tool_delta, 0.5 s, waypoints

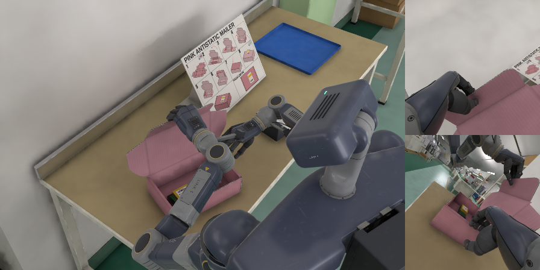R 111 1161 1100, -44 87 -23, -71 -49 -50, 34, tips 15 22 125, 21 71 125, 4 71 125, -12 72 122, -28 74 109. L -60 942 1053, -44 61 66, 33 79 -51, 0, tips 15 -38 124, 21 -50 125, 6 -50 125, -13 -51 123, -27 -56 109. Base. Camera 1241, 0 69 72, 100 -1 0

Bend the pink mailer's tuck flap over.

R500494510503500500485t500501499i500491499m500500500l500500500 L500528512518499499500t505463481i499518491m499509495r502511494l501504499 B500500500
